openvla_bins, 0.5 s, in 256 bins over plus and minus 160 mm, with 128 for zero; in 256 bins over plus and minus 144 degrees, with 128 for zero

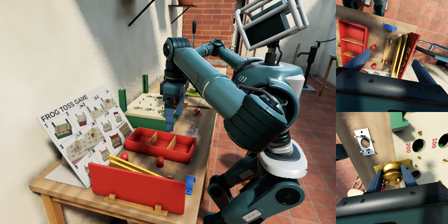R 56 -70 1167, -1 92 40, -97 -10 20, 46. L 22 20 655, -2 92 40, -28 38 -88, 110. Base. Camera 563, 1 -91 -40

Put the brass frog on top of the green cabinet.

27 125 124 128 129 129 83 128 128 128 128 128 128 255 128 128 128
